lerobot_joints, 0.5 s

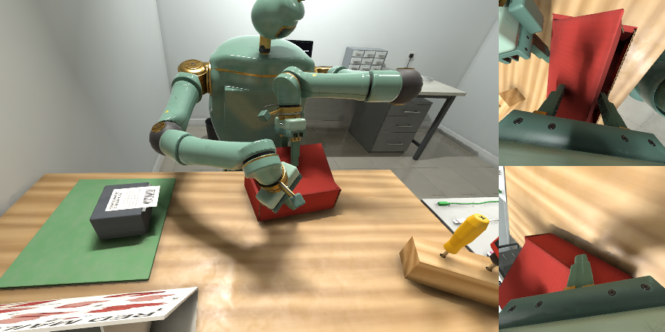R joints 89 14 -68 76 125 -98 50, 557 39 63, -18 52 -84, 57 -64 -52, 0. L joints 120 20 -91 126 124 -116 64, 431 52 124, 33 7 -94, -93 -16 -34, 62. Torso joints 188. Base. Camera 969 -140 498, -80 11 -59, 10 99 5
{"right_j1.pos": 89.0, "right_j2.pos": 14.0, "right_j3.pos": -68.2, "right_j4.pos": 76.3, "right_j5.pos": 125.2, "right_j6.pos": -97.9, "right_j7.pos": 49.7, "right_grip.pos": 0, "left_j1.pos": 120.0, "left_j2.pos": 20.4, "left_j3.pos": -91.1, "left_j4.pos": 126.5, "left_j5.pos": 123.8, "left_j6.pos": -115.6, "left_j7.pos": 63.5, "left_grip.pos": 56, "t1.pos": 187.8, "forward.pos": 0.0, "left.pos": 0.0, "turn_left.pos": 0.0}

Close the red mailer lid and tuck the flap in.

{"right_j1.pos": 88.9, "right_j2.pos": 14.0, "right_j3.pos": -68.2, "right_j4.pos": 76.3, "right_j5.pos": 125.2, "right_j6.pos": -97.9, "right_j7.pos": 49.7, "right_grip.pos": 0, "left_j1.pos": 117.9, "left_j2.pos": 20.1, "left_j3.pos": -92.3, "left_j4.pos": 127.3, "left_j5.pos": 121.8, "left_j6.pos": -114.2, "left_j7.pos": 64.2, "left_grip.pos": 56, "t1.pos": 187.7, "forward.pos": 0.1, "left.pos": 0.0, "turn_left.pos": 0.0}
